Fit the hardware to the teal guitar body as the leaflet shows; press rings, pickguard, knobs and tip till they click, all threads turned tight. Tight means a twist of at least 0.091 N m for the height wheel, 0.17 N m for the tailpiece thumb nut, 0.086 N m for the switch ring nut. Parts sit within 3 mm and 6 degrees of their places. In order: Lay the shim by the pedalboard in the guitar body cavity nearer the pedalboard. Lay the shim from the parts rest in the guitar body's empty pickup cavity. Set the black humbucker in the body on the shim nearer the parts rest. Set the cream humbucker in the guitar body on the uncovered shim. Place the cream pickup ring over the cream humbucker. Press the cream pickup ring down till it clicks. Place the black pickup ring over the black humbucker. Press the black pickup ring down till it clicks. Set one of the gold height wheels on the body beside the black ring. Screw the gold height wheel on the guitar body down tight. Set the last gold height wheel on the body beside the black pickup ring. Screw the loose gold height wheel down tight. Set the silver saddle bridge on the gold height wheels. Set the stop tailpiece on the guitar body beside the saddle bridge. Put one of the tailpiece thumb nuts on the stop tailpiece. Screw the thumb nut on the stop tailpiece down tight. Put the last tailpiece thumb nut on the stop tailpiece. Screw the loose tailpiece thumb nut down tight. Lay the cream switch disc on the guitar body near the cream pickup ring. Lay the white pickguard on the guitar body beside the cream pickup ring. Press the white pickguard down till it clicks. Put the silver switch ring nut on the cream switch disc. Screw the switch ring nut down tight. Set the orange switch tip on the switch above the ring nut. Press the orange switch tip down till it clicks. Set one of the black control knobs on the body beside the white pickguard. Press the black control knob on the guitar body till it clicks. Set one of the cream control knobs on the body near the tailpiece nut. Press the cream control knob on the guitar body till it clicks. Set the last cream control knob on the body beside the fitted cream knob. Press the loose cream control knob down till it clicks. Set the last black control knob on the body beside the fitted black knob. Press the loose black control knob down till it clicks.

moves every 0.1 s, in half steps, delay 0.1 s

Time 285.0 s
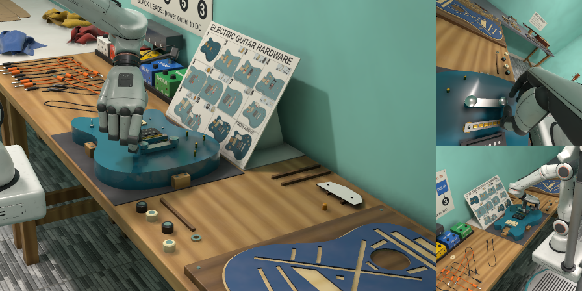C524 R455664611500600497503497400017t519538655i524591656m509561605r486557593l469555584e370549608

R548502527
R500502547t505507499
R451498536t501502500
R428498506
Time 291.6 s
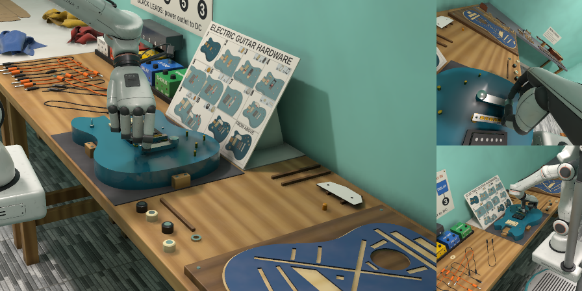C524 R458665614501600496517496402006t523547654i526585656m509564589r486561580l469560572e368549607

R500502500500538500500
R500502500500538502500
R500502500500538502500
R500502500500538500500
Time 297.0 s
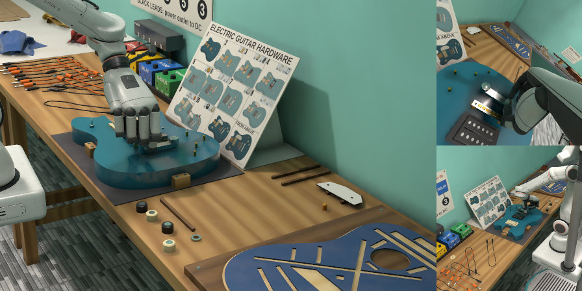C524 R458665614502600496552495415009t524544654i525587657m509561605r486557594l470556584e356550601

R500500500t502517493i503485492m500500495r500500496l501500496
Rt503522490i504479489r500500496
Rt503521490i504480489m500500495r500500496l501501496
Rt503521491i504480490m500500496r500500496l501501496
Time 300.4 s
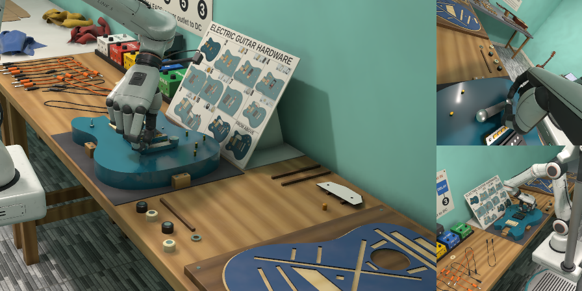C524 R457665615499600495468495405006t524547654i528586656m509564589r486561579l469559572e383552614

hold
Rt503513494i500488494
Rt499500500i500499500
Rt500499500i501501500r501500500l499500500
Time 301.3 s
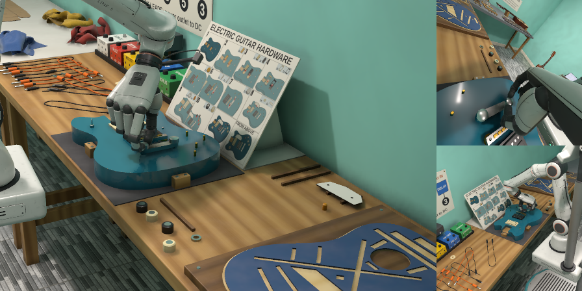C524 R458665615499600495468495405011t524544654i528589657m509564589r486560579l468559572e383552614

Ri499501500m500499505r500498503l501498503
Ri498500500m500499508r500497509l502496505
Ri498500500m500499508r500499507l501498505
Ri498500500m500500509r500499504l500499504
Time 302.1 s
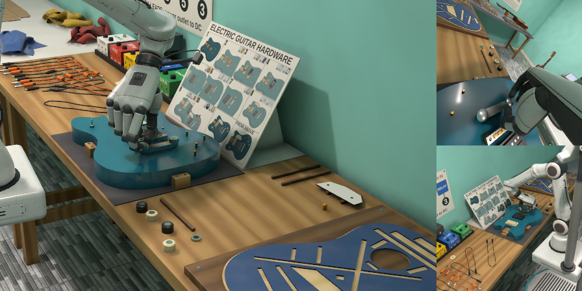C524 R458665615499600495468495405012t524542654i525591657m509562605r486558590l469556583e383552614

R501500496502486500500r500500503
R500500498502474500500r499500503
R498500498500460500500
R498500500500458500500
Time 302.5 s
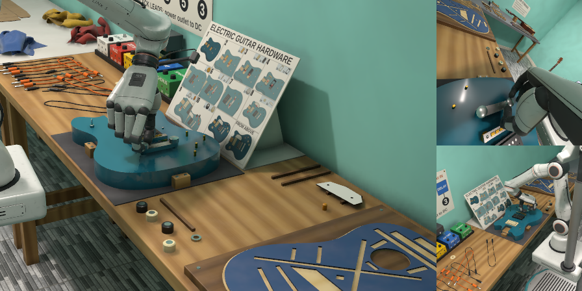C524 R458665614499600496486496401013t524542654i525591657m509562605r486557593l470556585e378551612

R498498500500468500500
R486496498500482500500
R464496498
R460496499502498498500
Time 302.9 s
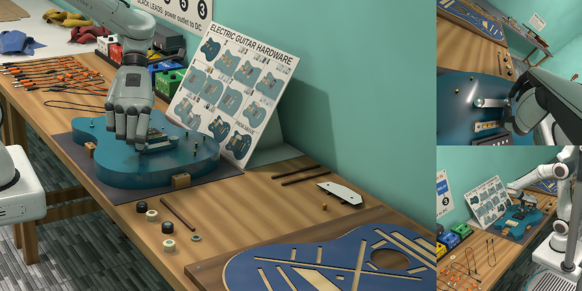C524 R454665614500600496503496400013t524542654i525591657m509562605r485557594l470556585e370550608

hold
hold
hold
hold
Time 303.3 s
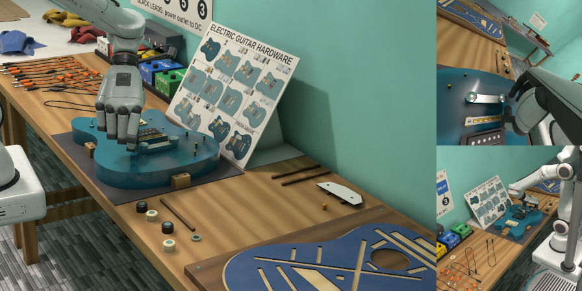C524 R452665614500600497503497400013t524542654i525591657m509562605r485557594l470556585e368549607

R505498485
R517498473
R546498480
R569500498
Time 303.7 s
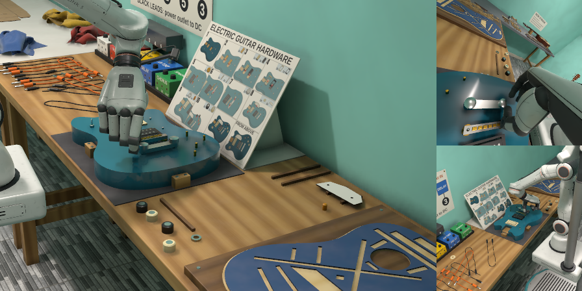C524 R455664611500600497503497400017t518538655i525591657m509562605r485557594l470556585e369549608

R556502514t508504500
R517504519498496500500t508508499
R489502516498466498500t502502500
R479502506498436498500t499500500
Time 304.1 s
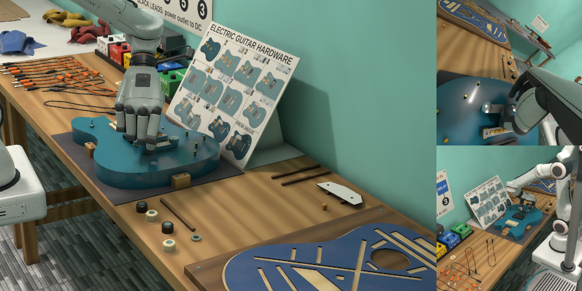C524 R462665614500600496513496401012t526543655i525591657m509562605r485557594l470556585e373550609

R474500499500430500500
R476498498500442500500
R486498498500466498500
hold
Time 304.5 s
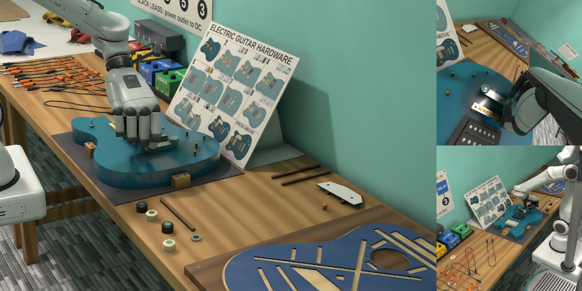C524 R457665614502600496552496415013t525542655i525591657m509562605r485557594l470556585e357550601

hold
hold
Rt500505500i501495500
hold
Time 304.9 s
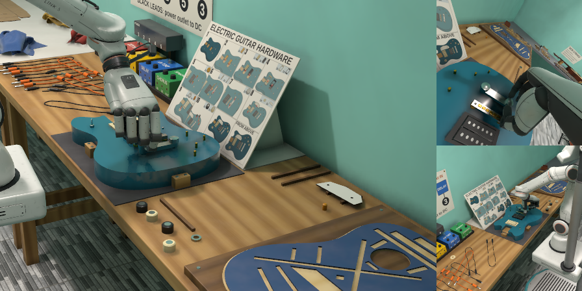C524 R457665614502600496552496415011t525543655i525590657m509562605r485557594l470556585e356550601

Ri500495500
Rt500499499i500499499
Rt501508496i501491495m500500498r500500498l500500498
R500500500t502517491i503482490m500499495r500500496l501500496
Rt503524488i505477487r500500496
Rm500500495r500500496l501501496
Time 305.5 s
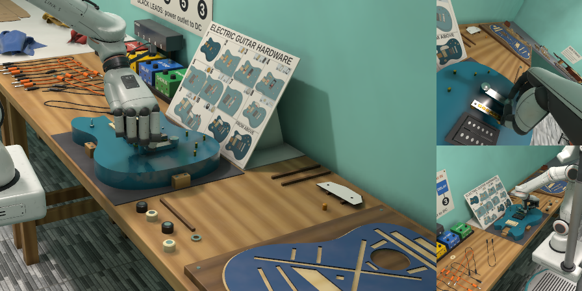C524 R458665614502600496552496415005t525547654i525585655m509561601r486557591l470556582e356550601

Rt503524488i505477488m500500495r500501496l501501496
Rm500500496r500501496
Rm500500496r500501496l500501497
Rm500500496r500501496l500501497
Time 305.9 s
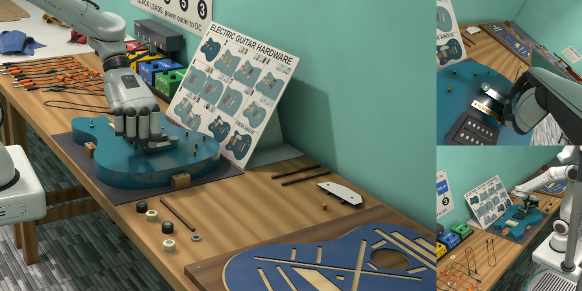C524 R458665614502600496552496415005t525547654i525585656m509561596r486558586l470557578e356550601

Rm500500496r500501496l500501497
R500500500500502500500m500501497r500501497l500501497
R500500500500508500500
R500500500500518500500m500502498r499502498l500501498
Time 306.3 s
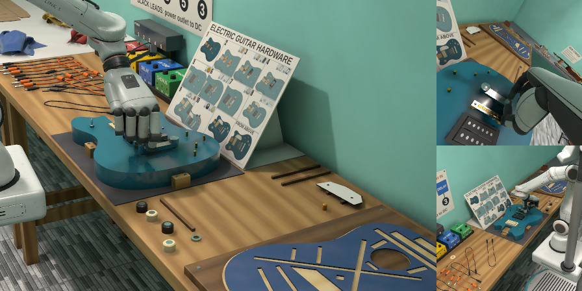C524 R458665614502600497551496414005t524547654i525585656m509562591r486559581l469559574e357550601

R500500500500528500500
R500500500500534500500
R498500502500536500500
R498500502500538502500
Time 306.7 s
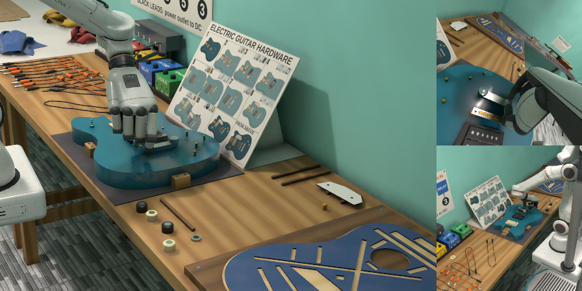C524 R458665614502600496531496405006t522547654i525585656m509564589r485560580l469559572e365549605

R498502500500540502500
R498502500500540500500
R498502502500538500500
R498502502500532502500
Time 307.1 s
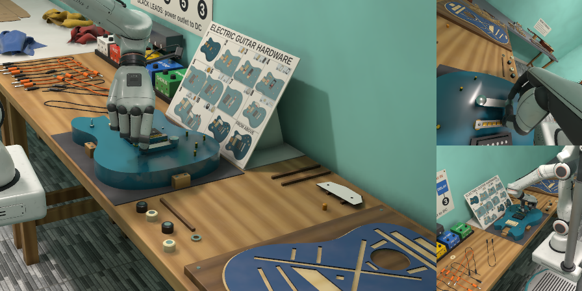C524 R458665614501600495503495400005t521547654i525585656m509564589r485560580l469559572e374550610

R496502501502524502500
R496502501502518500500
R496502501500516500500
R498498500500498500500
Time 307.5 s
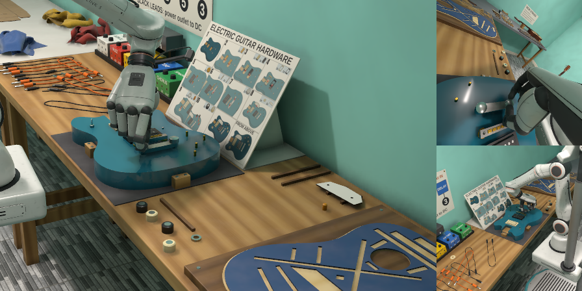C524 R458665614499600495487495401005t520547654i525585656m509564589r485560580l469559572e378551612

Rt509524488r500501499
hold
hold
hold
Rt507521490i504480489
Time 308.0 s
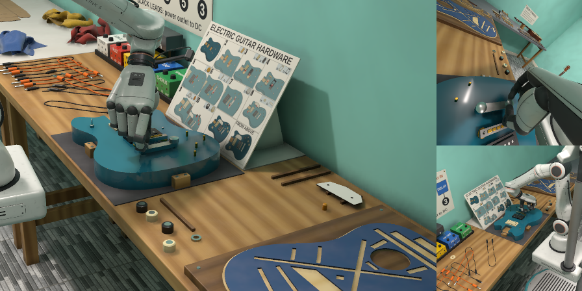C524 R458664614499600495490495401007t521547654i525586657m509564589r486561579l469560572e377550611

Rt503509496i501491496
Rt500499500i500501500
hold
Rt500498500i500502500
Rt500498500i500502500
Rt500496500i499504500
Rt500496500
Rt501498500m500499504r500499502l500499502
Rt502500501m500498509r501495505l501496504
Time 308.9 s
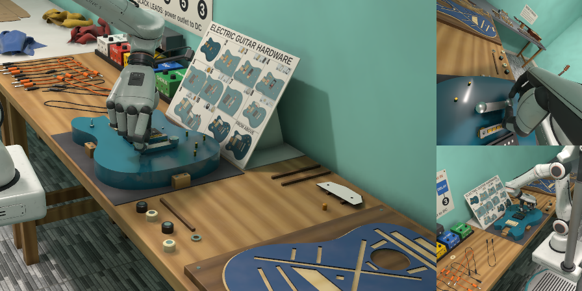C524 R458665614499600496489495401014t520542654i524591657m509564589r486561579l469559572e377550611

Rt503500501m500498510r500497508l500498506
Rm499500509r500499505l501499504
Rt502500500m499500507r500500503l501499508
Rm500500503r500500503l501499506
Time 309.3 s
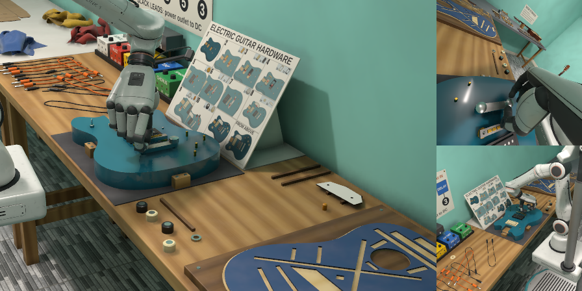C524 R458665614499600495489495401013t523542655i524591657m509562602r486558587l469557578e377550611

Rm500500503l501499505
Rr500500503
R500494500r500500503
R500488500r500500503
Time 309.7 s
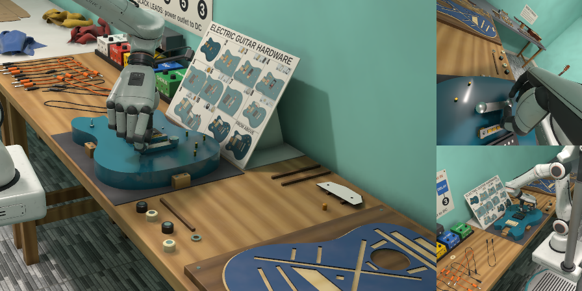C524 R458664614499600495489495401013t524542655i524591657m509561605r486557591l470555584e377550611

R500482498r500500503
R498480500t500498500i500501500
R496482513500498500500t500495500i500504499
R492484531500492500500
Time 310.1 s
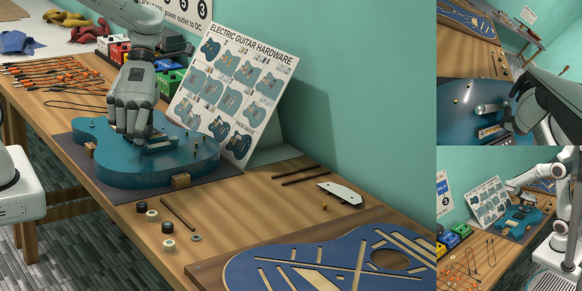C524 R458661615500600496490496401014t524541655i524592657m509561605r486557594l470555585e375550611

R485488562500486500500
R475492593500480500500
R472494613500478500500
R470496623502476500500
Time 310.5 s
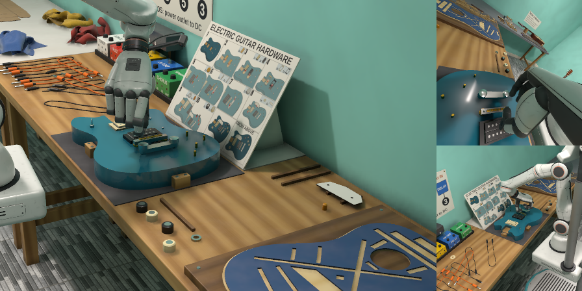C524 R454659630500600495501495400020t524537655i524595656m509562606r486557594l470555585e374550613

R470498625504476501500
R470500621504476503500
R470498623504474503500
R468500624504474501500
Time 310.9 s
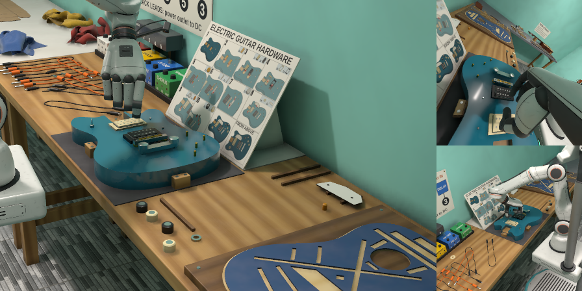C524 R448658657501600494519494402020t524537655i524595656m509562606r486557594l470555585e377552622

R470500623504474501500
R471500621504474501500
R470500623504474503500
R471502621504474503500
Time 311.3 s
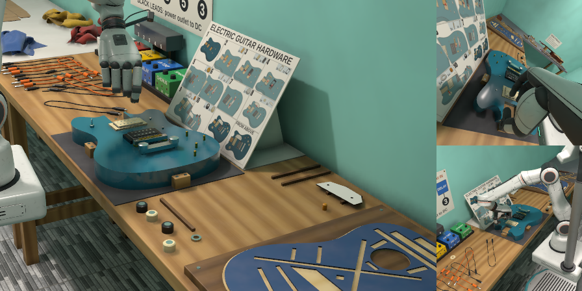C524 R441658684502600495537494407020t524537655i524595656m509562606r486557594l470555585e379556634

R470504623504472501500
R471504621504472501500
R470502623504474501500
R473504619504474501500
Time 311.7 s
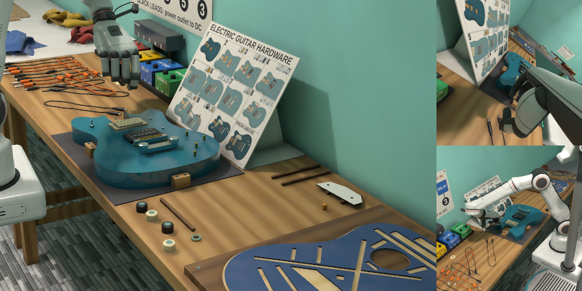C524 R435659710502600495554494416020t524537655i524595656m509562606r486557594l470555585e379562649

R472506621504472501500
R470508621506474501500
R470510621506474501500
R472512621504474501500
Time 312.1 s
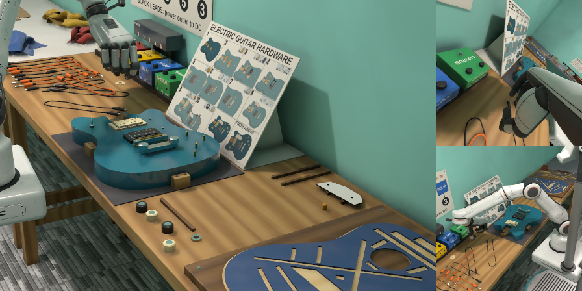C524 R428660737502600496569495428020t524537655i524595656m509562606r486557594l470555585e377573664

R474516613504476501500
R475520607504478501500
R479526596504480499500
R483532582504482499500
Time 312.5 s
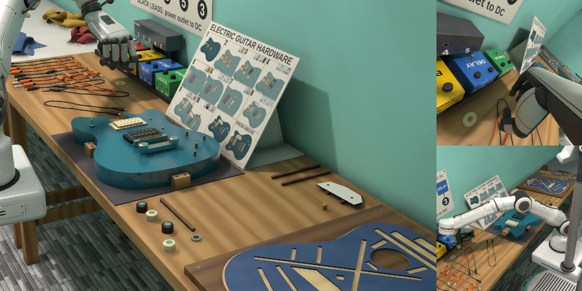C524 R423664761503600496580495441020t524537655i524595656m509562606r486557594l470555585e375590679

R485540564506484501500
R492544545504486501500
R497536526504490499500
R498528510504494499500
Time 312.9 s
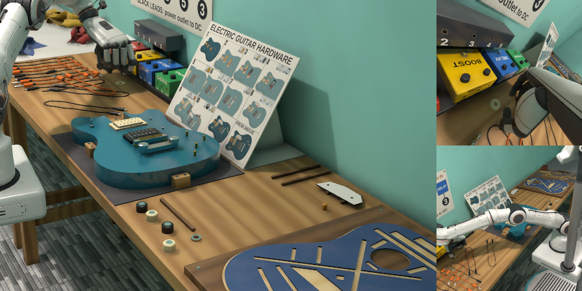C524 R420673773503600497586496450020t524537655i524595656m509562606r486557594l470555585e374602685

R500512502
R502502498502498500500
hold
hold
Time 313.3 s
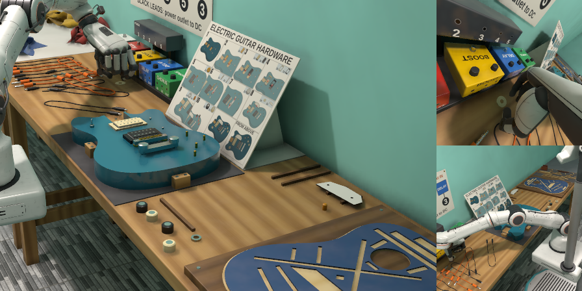C524 R420676774503600498587496452020t524537655i524595656m509562606r486557594l470555585e374601685

hold
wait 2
R499498496
hold
hold
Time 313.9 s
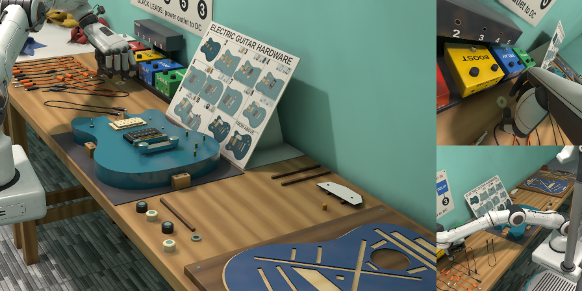C524 R420676774503600498587497452020t524537655i524595656m509562606r486557594l470555585e374600685

hold
R502500498
R504504501
R504506503
R503506505
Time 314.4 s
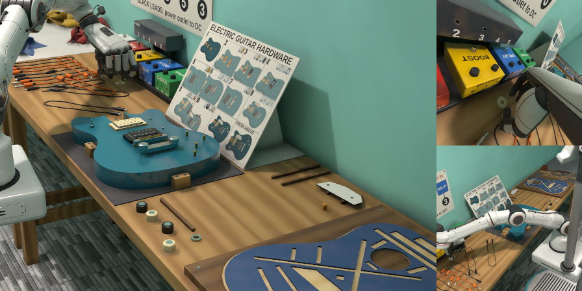C524 R420677775503600498587497452020t524537655i524595656m509562606r486557594l470555585e374602686

R503504505
R504508503
R503506505
R503506505
